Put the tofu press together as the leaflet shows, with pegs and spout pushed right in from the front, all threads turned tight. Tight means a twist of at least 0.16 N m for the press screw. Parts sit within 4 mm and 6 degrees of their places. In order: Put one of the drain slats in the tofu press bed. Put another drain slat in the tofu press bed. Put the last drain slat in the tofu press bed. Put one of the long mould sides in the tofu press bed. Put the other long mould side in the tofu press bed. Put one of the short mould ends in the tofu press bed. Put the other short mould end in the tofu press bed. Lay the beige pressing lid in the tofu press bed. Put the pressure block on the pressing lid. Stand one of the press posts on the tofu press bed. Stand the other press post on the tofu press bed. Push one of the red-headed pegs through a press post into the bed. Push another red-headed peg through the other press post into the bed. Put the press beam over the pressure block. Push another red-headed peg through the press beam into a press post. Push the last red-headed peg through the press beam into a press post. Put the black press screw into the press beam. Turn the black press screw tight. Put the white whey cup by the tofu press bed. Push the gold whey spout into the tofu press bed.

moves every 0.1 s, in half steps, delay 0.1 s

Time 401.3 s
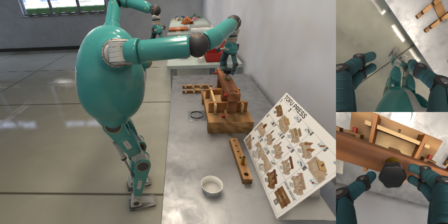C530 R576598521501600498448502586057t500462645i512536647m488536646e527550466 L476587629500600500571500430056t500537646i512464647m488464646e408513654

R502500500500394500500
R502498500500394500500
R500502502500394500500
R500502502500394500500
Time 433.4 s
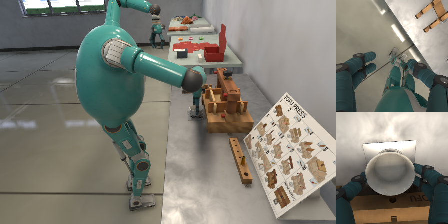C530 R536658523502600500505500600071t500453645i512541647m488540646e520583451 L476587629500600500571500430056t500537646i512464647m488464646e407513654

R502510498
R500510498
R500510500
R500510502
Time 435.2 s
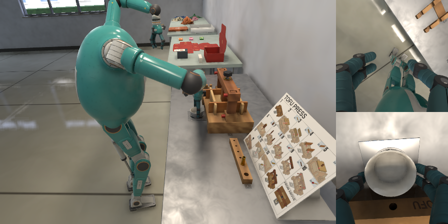C530 R536662523502600500505500600088t500445645i512550647m488550647e519585452 L476587629500600500571500430056t500537646i512464647m488464646e407513654

Rt500501500
R498500500
R494502501
R490502500
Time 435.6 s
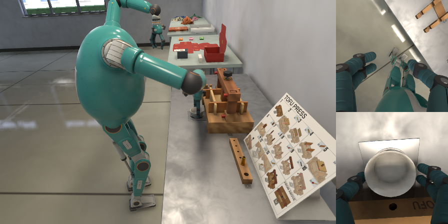C530 R536662523502600500505500600089t500446645i512553646m488552646e519585451 L476587629500600500571500430056t500537646i512464647m488464646e407513654

R492502501
hold
hold
Rt500510500i500491500m500491500
Rt500513500i500487500m500487500
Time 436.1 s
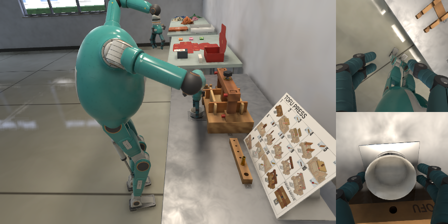C530 R535662523502600500505500600085t500448645i512551646m488551646e519585451 L476587629500600500571500430056t500537646i512464647m488464646e407513654

Rt500511500i500487500m500487500
Rt500496500i500501500m500501500
Rt500500501i500500501m500500501
Rt500506500i500497500m500497500
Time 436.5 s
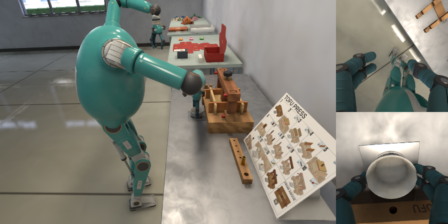C530 R535662523502600500505500600075t500452646i512544647m488544647e519585451 L476587629500600500571500430056t500537646i512464647m488464646e407513654

Rt500512499i500491499m500490499
Rt500512499i500491499
Rt500512499i500490499m500490499
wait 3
R496498501
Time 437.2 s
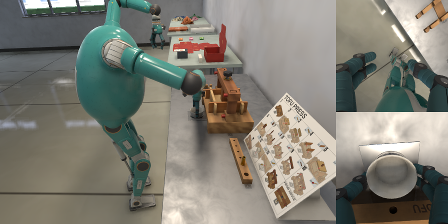C530 R535662523502600500505500600070t500455646i512542647m488542646e519585451 L476587629500600500571500430056t500537646i512464647m488464646e407513654

R496500501
R496506499
hold
hold
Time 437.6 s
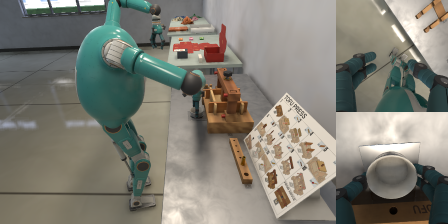C530 R535663523502600500505499600070t500455646i512542646m488542646e519586451 L476587629500600500571500430056t500537646i512464647m488464646e407513654

R498500500
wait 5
Rt500506500i500495500m500495500
Rt500499500i500499500m500499500
Rt500498500i500501500m500502500
Rt500498500i500503500m500503500
Rt500497500i500504500m500504500
R498500500t500493500i500509500m500509500
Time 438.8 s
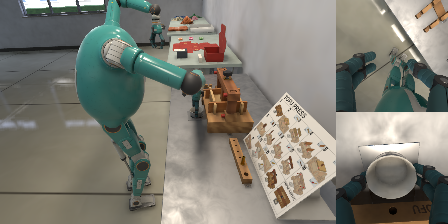C530 R534663523502600500505500600075t500452646i512544647m488544647e519586451 L476587629500600500571500430056t500537646i512464647m488464646e407513654

Rt500494500i500508500
hold
hold
hold
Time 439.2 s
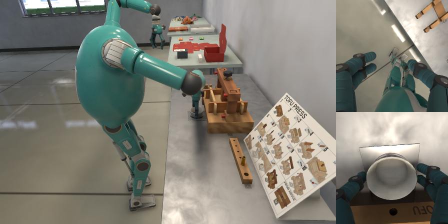C530 R534663523502600500505500600089t500446646i512552647m488553647e519586451 L476587629500600500571500430056t500537646i512464647m488464646e407513654

hold
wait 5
R500476498500498498500
R499452492499494496500
R493446466492474488500
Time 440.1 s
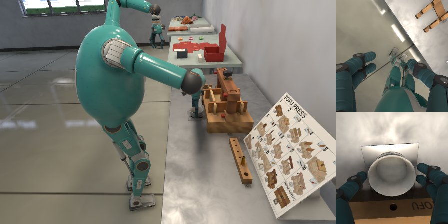C530 R534657522504600500503500600089t500446646i512552647m488553647e519583450 L476587629500600500571500430056t500537646i512464647m488464646e407513654

R486454437485452481500t500506500i500496500m500496500
R486464413480436472500t500514500i500488500m500488500
R486470398475426467500t500512500i500488500m500488500
R489476395471424469500i500488500m500488500
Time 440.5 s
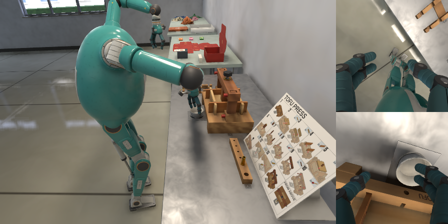C530 R532649504525597492460517590069t500457646i512543647m488544647e517572436 L476587629500600500571500430056t500537646i512464647m488464646e407513654

R495478396469424468500t500503500i500488500m500488500
R503480397466424470500t500503500i500488500m500488500
R511480396462426471500t500508500i500488500m500488500
R521484398456430470500t500512500i500488500m500488500
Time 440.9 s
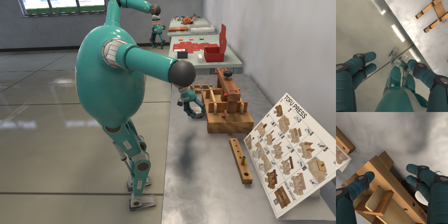C530 R533643481551586491426549547051t500462646i512530647m488530647e506561419 L476587629500600500571500430056t500537646i512464647m488464646e407513654

R531488400452432470500t500512500i500495500m500495500
R542492404448436471500t500512500i500495500m500495500e443460452
R551492403442440470500t500503499i500496499m500497499
R554494406438446469500t500503500i500497500m500497500
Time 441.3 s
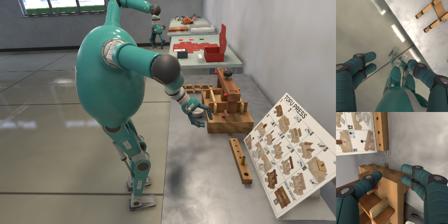C530 R542641459573568491431571485030t500475646i512522647m488522646e493553407 L476587629500600500571500430056t500537646i512464647m488464646e407513654

R554494406436452469500t500503499
R554494406434456471500t500508498i500496499m500496499
R555496404430460472500t500501500i500499500m500499500
R555496404426464471500t500500501i500501500m500501500
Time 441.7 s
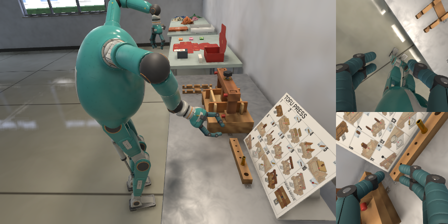C530 R554639438589545489461560430022t500480644i512519646m488519646e486552403 L476587629500600500571500430056t500537646i512464647m488464646e407513654

R554496406424468469500
R554502406424472469500e519528509
R552510409428474470500
R540522432445480477500
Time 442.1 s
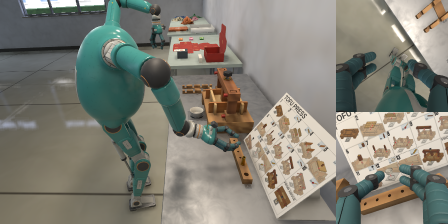C530 R566639418598518494491516402026t500478646i512521646m488521646e489558405 L476587629500600500571500430056t500537646i512464647m488464646e407513654

R524532453466490486500
R512520478483496493500
R503506494
hold
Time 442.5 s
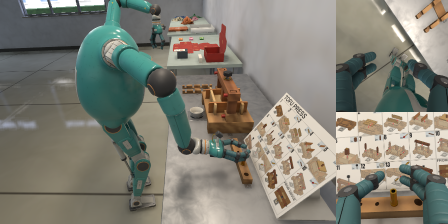C530 R569643412599511497497500400026t500478646i512521646m488521646e491565407 L476587629500600500571500430056t500537646i512464647m488464646e407513654

hold
R498518500
R494536499500498500500
R494548499
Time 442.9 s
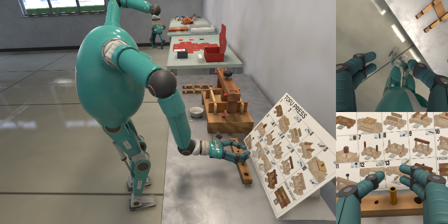C530 R569647412599511497497500400026t500478646i512521646m488521646e492568408 L476587629500600500571500430056t500537646i512464647m488464646e407513654

R498548498
R500540500
R500528500
R498516500
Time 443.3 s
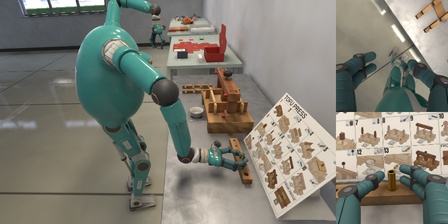C530 R568656411599511498498500400026t500478646i512521646m488521646e494576410 L476587629500600500571500430056t500537646i512464647m488464646e407513654

hold
hold
Rt500505500i500496500m500497500
Rm500496500
Rt500505500i500496500m500496500
